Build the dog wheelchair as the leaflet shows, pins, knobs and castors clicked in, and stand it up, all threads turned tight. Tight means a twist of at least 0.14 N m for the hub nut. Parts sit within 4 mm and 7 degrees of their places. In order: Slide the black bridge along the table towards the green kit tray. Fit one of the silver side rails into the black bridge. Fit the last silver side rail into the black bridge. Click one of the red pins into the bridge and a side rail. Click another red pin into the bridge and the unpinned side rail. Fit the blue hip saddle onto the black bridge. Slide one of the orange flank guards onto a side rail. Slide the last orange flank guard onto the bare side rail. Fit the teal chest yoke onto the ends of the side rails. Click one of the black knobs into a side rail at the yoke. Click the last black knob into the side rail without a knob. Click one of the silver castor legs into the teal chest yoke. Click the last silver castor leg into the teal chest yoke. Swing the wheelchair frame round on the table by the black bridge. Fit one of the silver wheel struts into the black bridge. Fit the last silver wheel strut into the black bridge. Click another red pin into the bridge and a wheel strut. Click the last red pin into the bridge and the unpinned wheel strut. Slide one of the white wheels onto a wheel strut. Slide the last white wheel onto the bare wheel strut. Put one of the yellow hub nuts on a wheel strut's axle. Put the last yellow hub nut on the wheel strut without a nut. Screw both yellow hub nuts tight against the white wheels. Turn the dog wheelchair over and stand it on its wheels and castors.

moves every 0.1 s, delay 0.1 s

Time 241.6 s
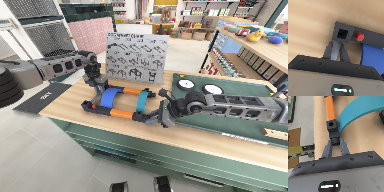C543 R505598317428568515521501598025e611550286 L437600362499600501598501479023e414533294 E493543

R511500499
R508500499
R504500499500500500500
hold
hold
R502501500500500500514
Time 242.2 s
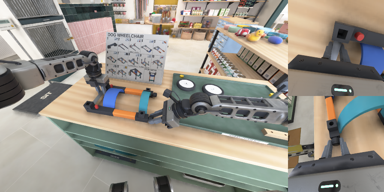C543 R508598317427567515521500598025e614548283 L438600362501600500598500480023e415533294 E493543

hold
hold
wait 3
R500499500
R501496499
R503492499
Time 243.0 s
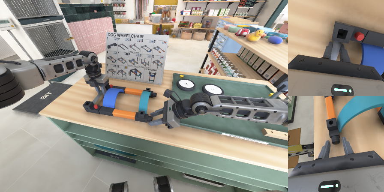C543 R508598317427567515521501598039e615548282 L438600362500600500598500479023e415533294 E493543

R505487499
R509481499
R519476500499503499500
R530474502498506499500
R544479505497511498500
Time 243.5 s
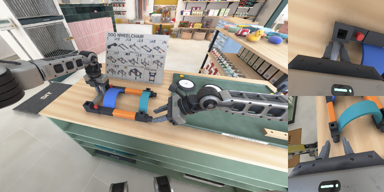C543 R513590316428567516522501597039e619543278 L438600362500600500598500479023e415533294 E493543

R555486508496515497500
R560489509495517497500
R561490510495517497500
R562490510495517497500
R562490510495517497500
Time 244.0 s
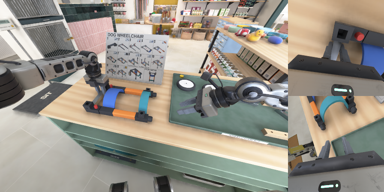C543 R542581320437572529548506588039e629532255 L438600362500600500598500479023e415533294 E493543

R562490510495518496500e503490466
R562490510495518496500
R562489510495517497500
R563490509495517497500
R563490509495518496500
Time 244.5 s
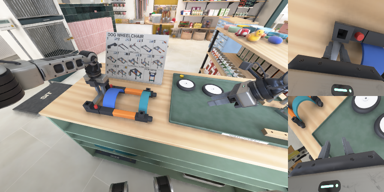C543 R575576326453578540573510567039e630526237 L438600362500600500598500479023e415533294 E493543

R562490509495518496500
R562489508495517497500e500502495
R563490508495517497500
R563490508495518496500
R563490508495518496500
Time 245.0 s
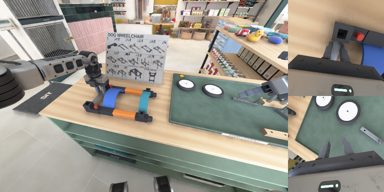C543 R609570330471584545591510539039e630525233 L438600362500600500598500479023e415533294 E493543

R563489508495518496500
R563489508495517496500
R562489508495517496500
R563490508495518496500
R563490508495518496500
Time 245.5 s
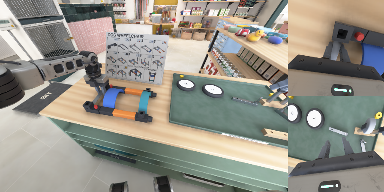C543 R643564334491590543600506507039e630526241 L438600362500600500598500479023e415533294 E493543

R561489508495517496500
R553491507496515496500
R543493506497512497500
R531495504498509497500
R518497503498505497500
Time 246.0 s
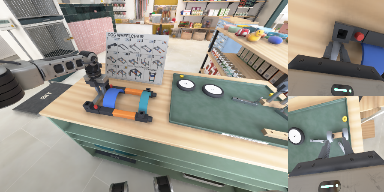C543 R673559337507593536598501478039e627530264 L438600362500600500598500479023e415533294 E493543

R509498502499503498500
hold
R501500501500500499500
hold
hold
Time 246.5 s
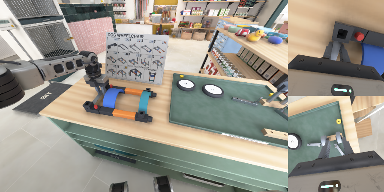C543 R678558338510594534596499473039e624528270 L438600362500600500598500479023e415533294 E493543

R503506502499500500507
R507515505499499501500
R507525506
R506531504
R504530502499500500500
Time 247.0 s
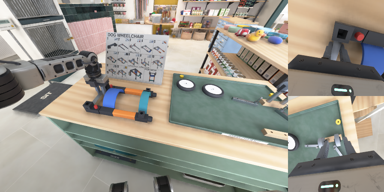C543 R680564339509594533597500474046e622528275 L438600362500600500598500479023e415533294 E493543

R501524501
R500513500500500500500
R501504499
hold
hold
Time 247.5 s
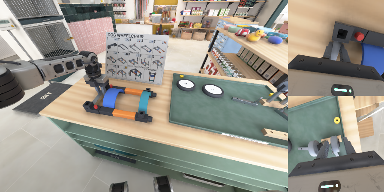C543 R681575340509594532597500474046e621531276 L438600362500600501598500479023e415533294 E493543

R500500500500500500460
R500500500500500500460
R500500500500500500469
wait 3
R500499500
R499496500
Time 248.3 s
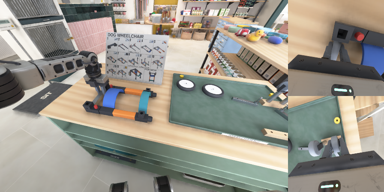C543 R681575340509594533597500474023e621531276 L438600362500600501598500479023e415533294 E493543

R497491499
R496484497
R495478497
R491470499502499499500
R488464505505498495500
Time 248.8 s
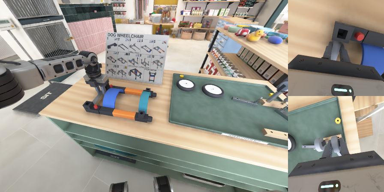C543 R679567339509594533597499474023e623530273 L438600362500600501598500479023e415533294 E493543

R485458514510495490500
R480452524515493485500
R476448529518492482500
R474446532520491481500
R473445533520490481500
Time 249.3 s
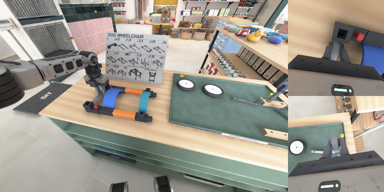C543 R669542350527579556596480482023e628529260 L438600362500600501598500479023e415533294 E493543

R471446532519490482500
R463454531516489485500
R454463531513487488500
R446475529508486492500
R441485528504485496500e495500517 Le500500500
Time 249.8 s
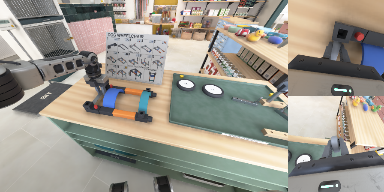C543 R649518366530550581590458493023e628529260 L438600362500600501598500479023e414533294 E493543

R439491527502485497500
R438491526502485498500
R438492525502484498500
R438491525501484498500
R438492524501485498500
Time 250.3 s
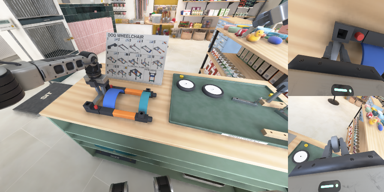C543 R616513380508546589587453516023e623530273 L438601362500600501598500479023e415534294 E493543

R437493522501485497500e483497527 Le501500501
R435496515501484497500
R434499507501484497500
R433505499500484497500
R434509493499485497500
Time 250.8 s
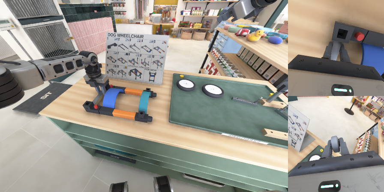C543 R581511388485545588576448539023e614529287 L438600362500600501598500479023e415533294 E493543

R434510490498485497500
R434509489498484496500
R434509489498484496500
R435511488498485497500
R437516486495485496500
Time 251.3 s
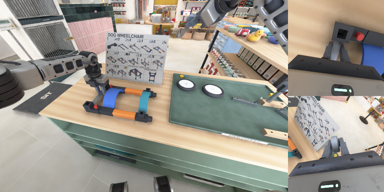C543 R545516383464550579558445561023e606531295 L438600362500600501598500479023e415533294 E493543

R441522484490486495500
R450532481483488493500
R460541478477489491500
R468545476473491490500
R472544476472492490500
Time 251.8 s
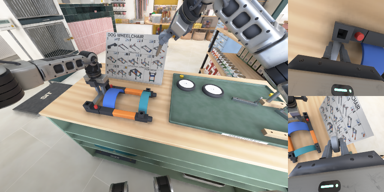C543 R518532373456574551535462585023e592530305 L438600362500600501598500479023e414533294 E493543

R475542476473492491500
R478540478476493491500
R483538483482495493500
R489534490488497496500
R496528495
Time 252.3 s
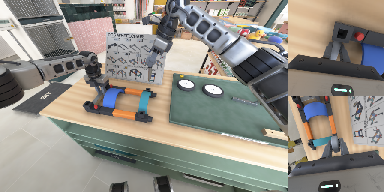C543 R507554362465593510521497598023e576531312 L438600362500600501598500479023e415533294 E493543

R499521499
R500511500500500500500
hold
hold
hold
hold
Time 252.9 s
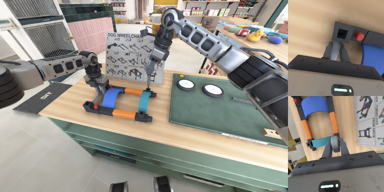C543 R506562361466594507520500598023e575535312 L438600362500600501598500479023e414533294 E493543

R499504500500500499500
R498508499501501498500
R498510499
R499508500500500499500
R500507500
R500509500
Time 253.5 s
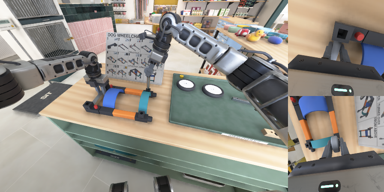C543 R505564361467594508521499598023e575536312 L438600362500600501598500479023e415533294 E493543

hold
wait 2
R500505500
R500501500
R500496500
R500492500
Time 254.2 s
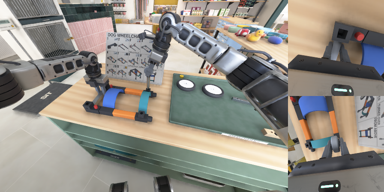C543 R505564361468594508520499598023e575536312 L438600362500600501598500479023e414533294 E493543

R500493500
hold
hold
R500503500
R500506500501501500500
R500507501
